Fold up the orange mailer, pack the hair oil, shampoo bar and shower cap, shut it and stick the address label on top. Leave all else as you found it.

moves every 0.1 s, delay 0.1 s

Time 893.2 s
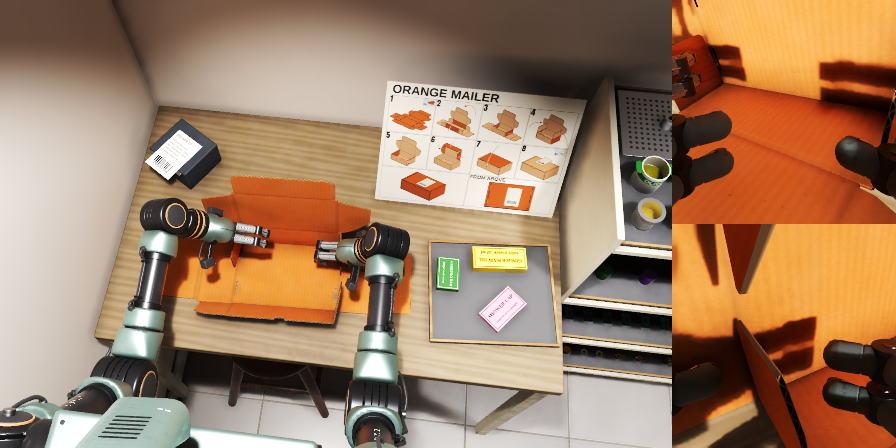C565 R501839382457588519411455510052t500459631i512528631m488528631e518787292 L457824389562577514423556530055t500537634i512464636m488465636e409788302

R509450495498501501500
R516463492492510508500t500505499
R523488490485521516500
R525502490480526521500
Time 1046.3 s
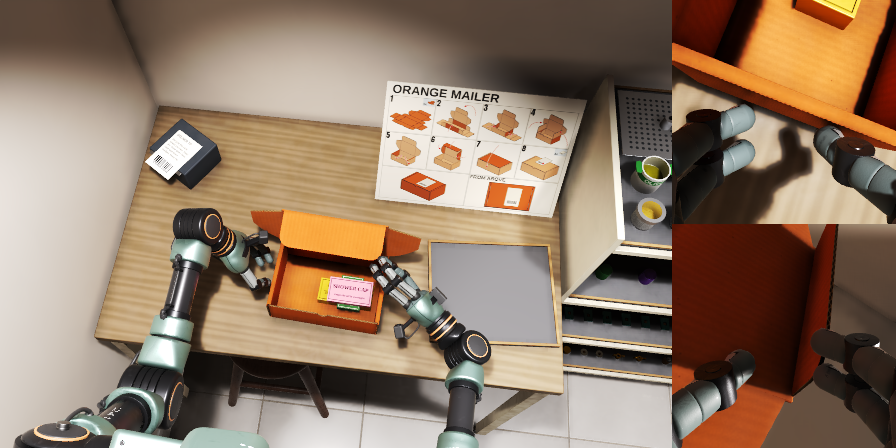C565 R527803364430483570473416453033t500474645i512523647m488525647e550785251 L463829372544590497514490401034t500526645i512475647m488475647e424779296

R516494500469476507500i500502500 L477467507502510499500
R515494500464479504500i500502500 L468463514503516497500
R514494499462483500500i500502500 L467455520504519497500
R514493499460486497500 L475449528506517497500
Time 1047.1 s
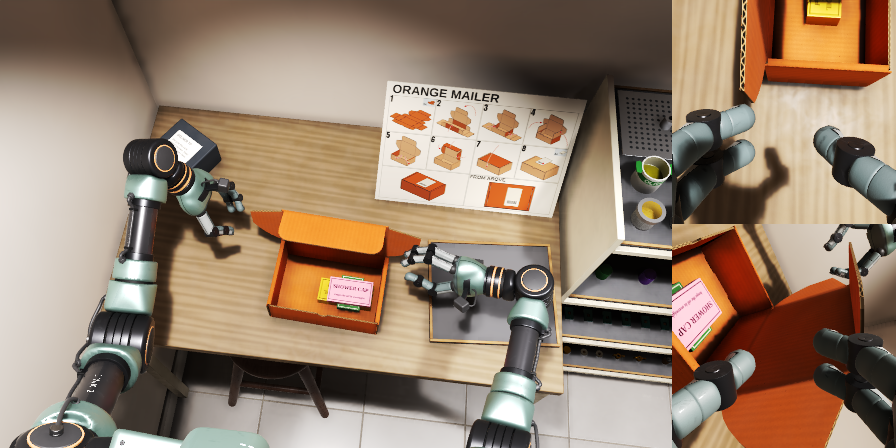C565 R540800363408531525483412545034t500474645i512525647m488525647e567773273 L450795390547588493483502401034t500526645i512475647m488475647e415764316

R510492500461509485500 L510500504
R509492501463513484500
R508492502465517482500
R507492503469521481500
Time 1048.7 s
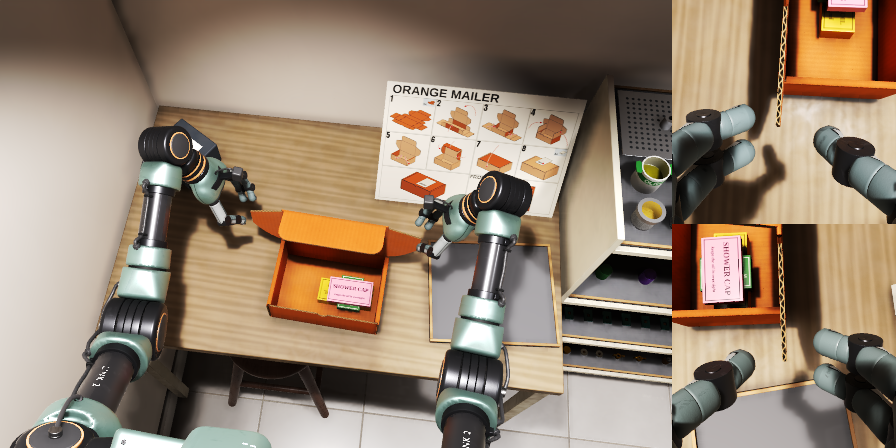C565 R546795378454588508516499599034t500474645i512525647m488525647e555759297 L455794393546588493483501401034t500526645i512475647m488475647e419761319

R497507500500501501500t500505500i500495500m500495500 L505507499499501500500i500506500
R494514499t500505500i500495500m500495500 L510515498499502500500t500495500m500506500
R492518498t500505500i500495500m500495500 L513518498499502500500t500495500i500506500m500506500
R493517499t500505500i500495500m500495500 L512517498499502500500t500496500i500506500m500506500
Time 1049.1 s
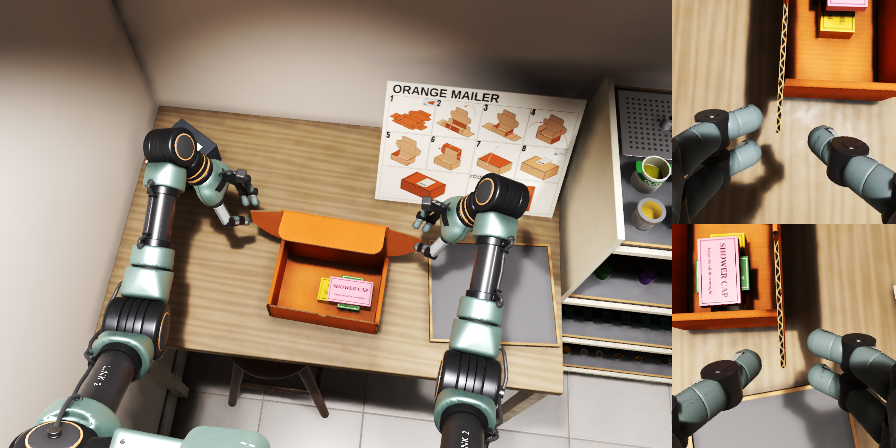C565 R544798378453588508517500599025t500479645i512521647m488521647e554760296 L457798393546588492482500402025t500522645i512480647m488480647e421761319

R495510499t500505500i500495500m500495500 L508510498t500496500i500506500m500506500
R498502499500500500500t500505500i500495500m500495500 Lt500496501i500506500m500506500
R499499498t500505500i500495500m500495500 Lt500496501i500506500m500506500
Rt500505500i500495500m500495500 Lt500495500i500506500m500506500
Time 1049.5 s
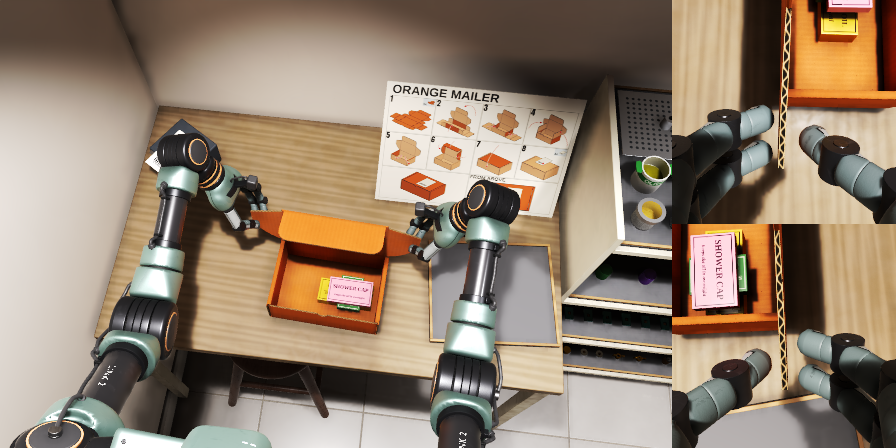C565 R542803378453588508517500599013t500485645i512515647m488515647e552761296 L461803393546588490480499402013t500517646i512487647m488487647e423760320

Rt500505500i500495500m500495500 Lt500494500i500506500m500506500
Rt500505500i500495500m500495500 Lt500494499i500506499m500506499
Rt500505500i500495500m500494500 Lt500494499
Rt500501500i500495500m500494500 Lt500498499i500503499m500502499
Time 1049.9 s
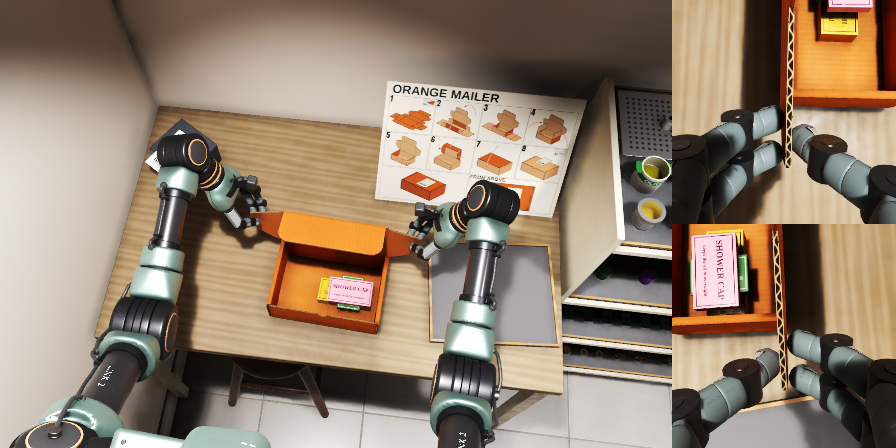C565 R542803378453588508517500599002t500490646i512510647m488510647e552761296 L461803393546588490480499402001t500511646i512493647m488493647e423760319

Rt500503499i500498499m500498499 Lt500494497i500506497m500505498
R500499498500502500500t500507496i500495497m500495497 L500499498500498500500t500490495i500509496m500508496
R498499493499509501500t500512494i500493496m500493496 L499499494499491500500t500489495i500509496m500509496
R497499488497517501500 L498498488498483500500
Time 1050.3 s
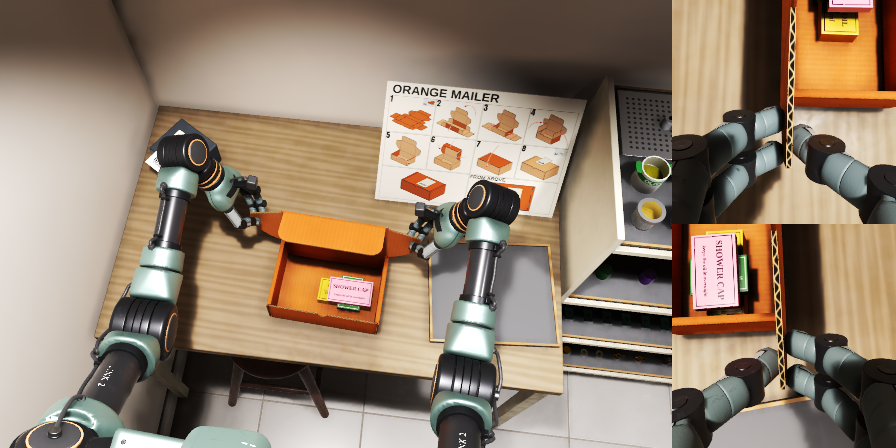C565 R542803378453588508518500598000t500491646i512508647m488508647e552762296 L461803393546588490481499402000t500510645i512494647m488494647e423761319

R495499485496522502500t500511495i500493497m500491496 L499498484496477500500
R494499484495525502500 L500498483495475499500
R492499486495525504500 L502499484494475498500
R490499488495525505500 L504500484493475498500
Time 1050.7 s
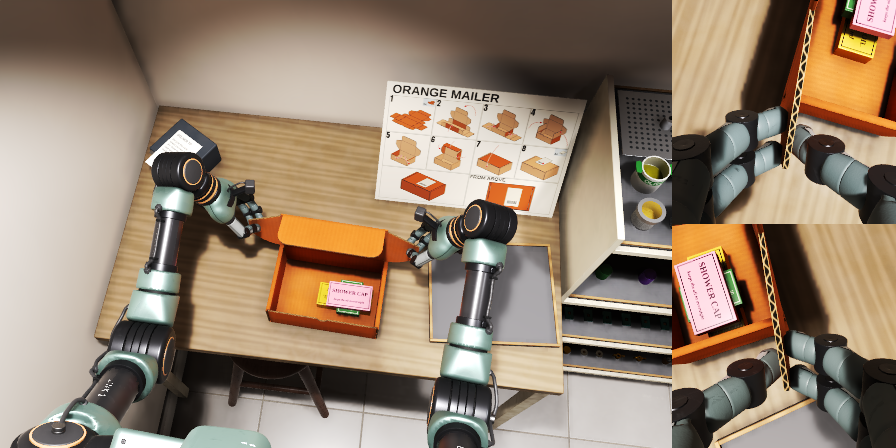C565 R541803373456588517546506589000t500492645i512507646m488509647e551770287 L460803388547588500511494401000t500510645i512495646m488493647e421769310

R488499489495524506500 L507499486493476497500
R487500490494524507500 L509499486493476495500
R486500491495524508500 L511500486493476494500
R486501492496523509500 L511500487492477494500
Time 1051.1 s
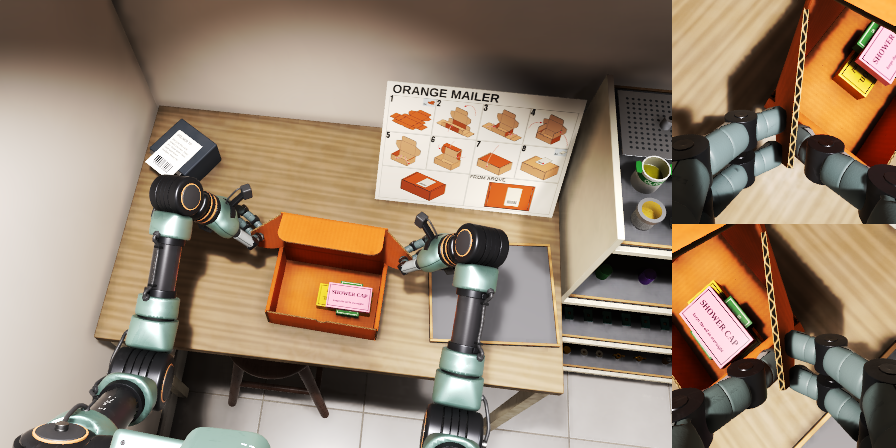C565 R537803369457586527574516565000t500493645i512507646m488508646e548776278 L462803382549587510546484412000t500510645i512494647m488494646e420776301

R485501494496523510500 L512501488493476492500
R484502495497524510500 L513501490494476492500
R484502497498524510500 L513501491495477491500
R484501498499523511500 L514501492495477490500
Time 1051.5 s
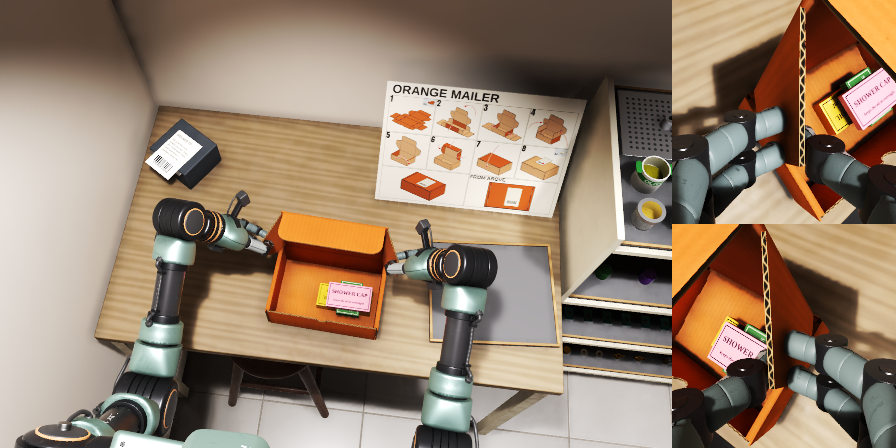C565 R532803366458583537589530535000t500492645i512507646m488508646e544781270 L466803377552583520571471436000t500510646i512494647m488494646e422780292

R484502499501523510500 L514501493496477490500
R484503499503522509500 L515502493499478490500
R486507493510516506500 L511506488507484491500
R489513486518510502500m500492498 L507512482516490492500
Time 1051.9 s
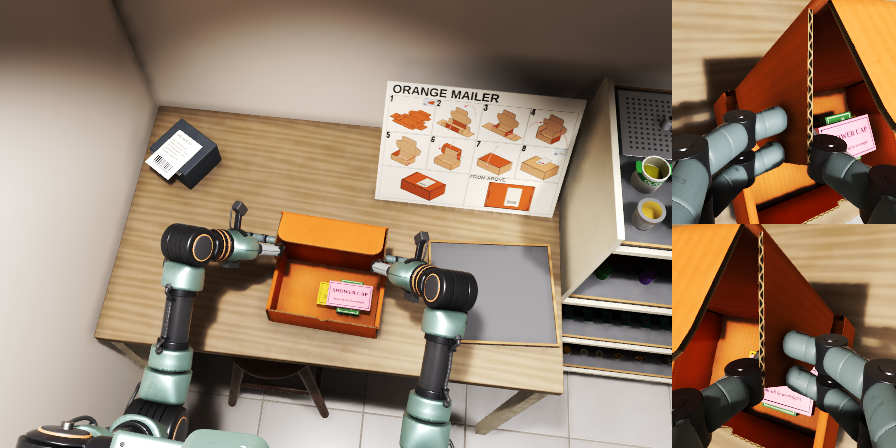C565 R526803365462577552591542505000t500490646i512507646m488508646e534784261 L471803375554577534583458463001t500512646i512494647m488494646e427784281

R492516481522504499500 L502515479521496493500
R494518481523500498500 L500518479522500494500
R495521484523498497500 L499520483523502494500
R496522487523497496500 L499521485523503495500
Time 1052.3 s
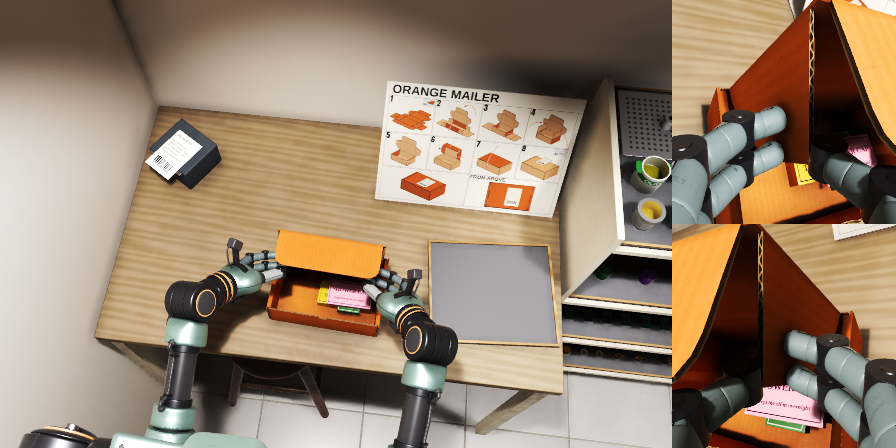C565 R523808359468558575592539509001t500490646i512508646m488509646e525787238 L472808368556559559583461460002t500512646i512493647m488493646e428787256

R497522488522496495500 L498522487521503497500
R499521490519496494500 L498521489520504498500
R500520492517497494500 L497520492518504499500
R500519494516497493500 L497519494516504501500
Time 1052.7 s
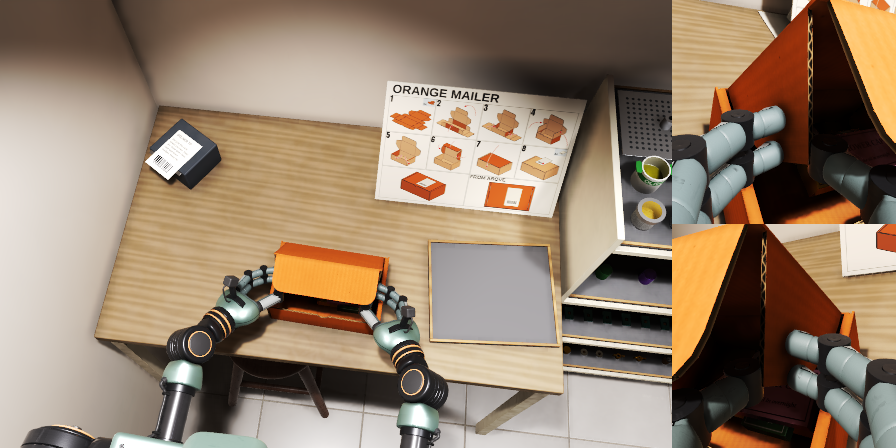C565 R523816354469535588594527523001t500490646i512509646m488509647e526785225 L471816362560536572580473447002t500512646i512493647m488493647e423785243

R501517495514497493500 L497517495515503502500
R501511497508498496500 L498511497509502501500
R500505499 L500505499
L501502500501502500500t500487494i500507498m500509497
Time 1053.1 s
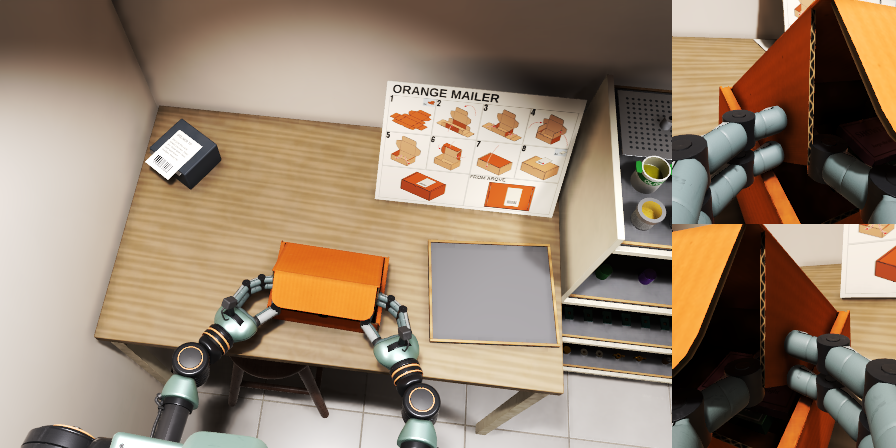C565 R523822351469521593595514528001t500490646i512508646m488508647e528785223 L469822361561522576579486441001t500512646i512494646m488493646e420785241

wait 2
Rt500510496i500495499m500494498
Rt500503498i500498499m500498499
Rt500499500i500501500m500501500
Rt500498500i500502500m500502500
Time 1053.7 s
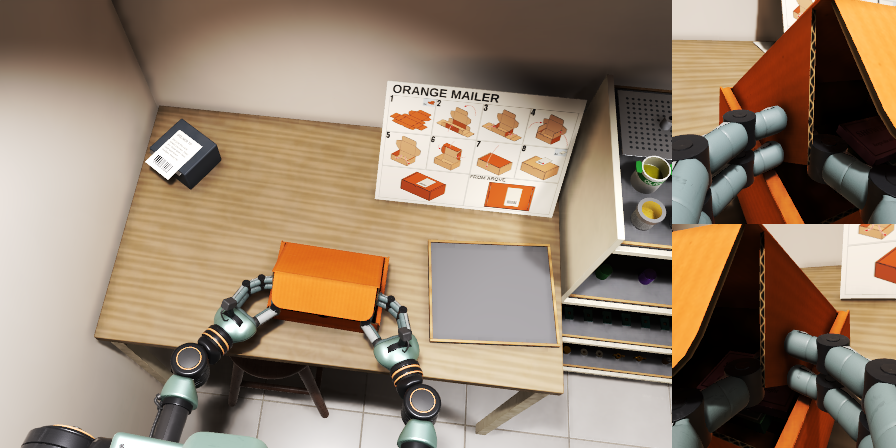C565 R523822351469521593595514528001t500490646i512508646m488508647e528785223 L469822361561521576579487440001t500512646i512494647m488493647e420785242

Rt500497500i500503500m500504500
Rt500496499i500504500m500505500
Rt500489499i500513500m500513500
Rt500482500i500524500m500522500
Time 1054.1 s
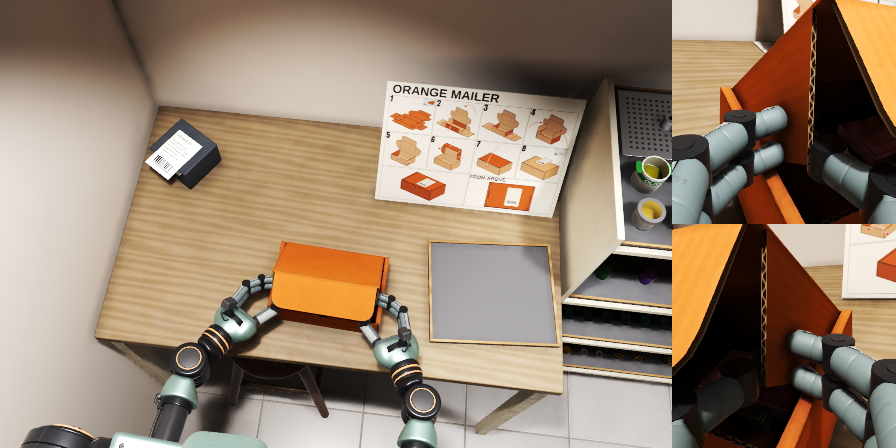C565 R523822351469521593595514529008t500486646i512511646m488512646e528785223 L469822361561521576579487440001t500512646i512494647m488493647e420785242

Rt500485500i500524500m500523499
Ri500510500m500511500 L501501499
Ri500499500m500501500
Ri500496500m500496500
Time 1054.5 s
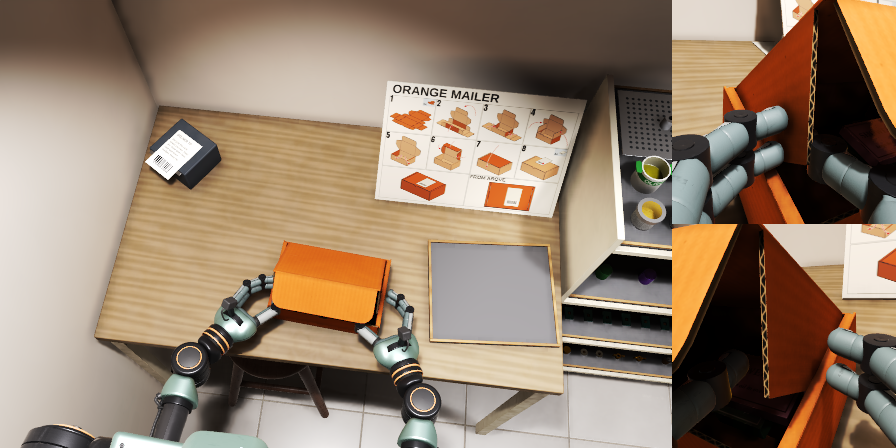C565 R523822352468521593595514529047t500470646i512534646m488534646e528785223 L469822361561521576579487440000t500511646i512494647m488493647e420785242

hold
Rm500498500
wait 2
R500499498
R502498492500499500500
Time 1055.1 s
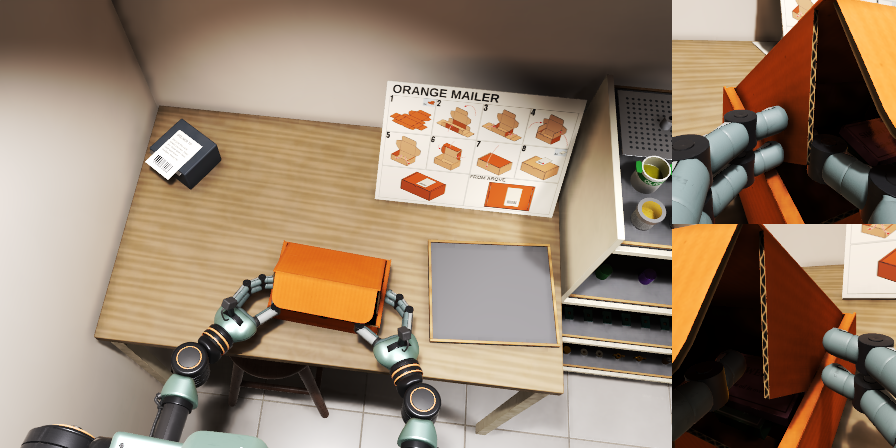C565 R523822352468521593595514529044t500469646i512531646m488530646e528785223 L469822361561521576579487440000t500511646i512494647m488493647e420785242

R505496485
R507495481
R509495481500499500500
R521495483
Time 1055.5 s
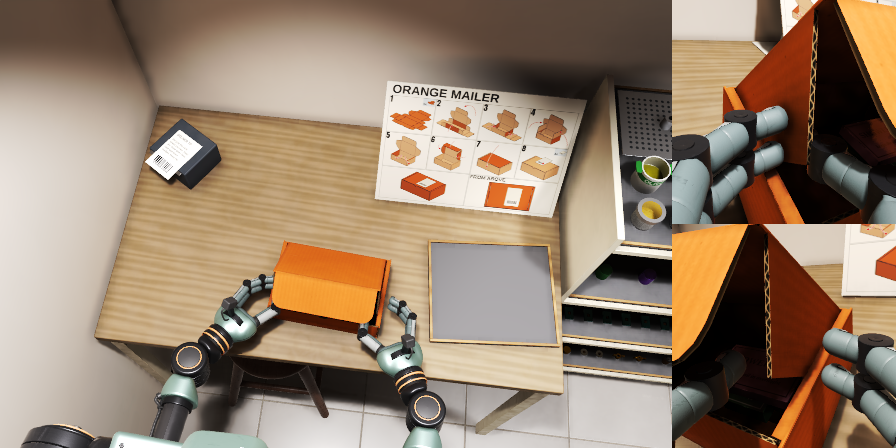C565 R525821347467521592594514530044t500469646i512531646m488530646e530784218 L469822361562521576579487440000t500511646i512494647m488493647e420785242

R532495485501498499500
R525492488504488494500
R510488491506477488500
R502485494506470483500
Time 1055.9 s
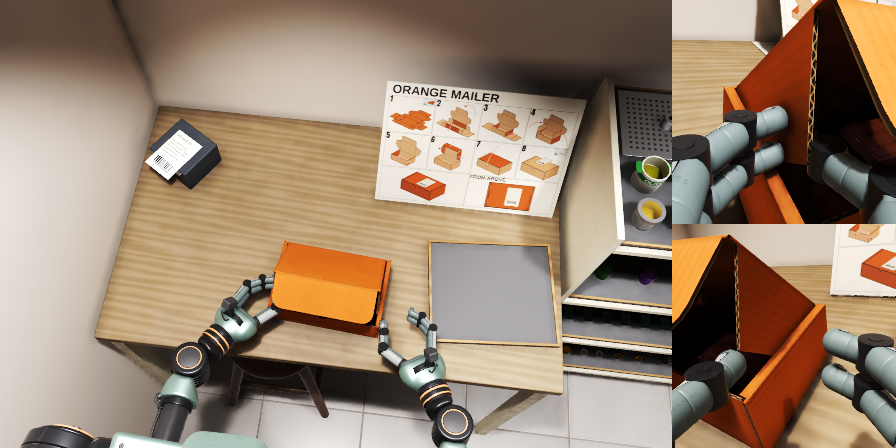C565 R534819340461521590592510538044t500469646i512530646m488530646e545782213 L469822361562521576579487440000t500511646i512494647m488493647e420785242

R499483495505467481500
R499481495502467478500
R499478496499467475500
R498477497496470473500
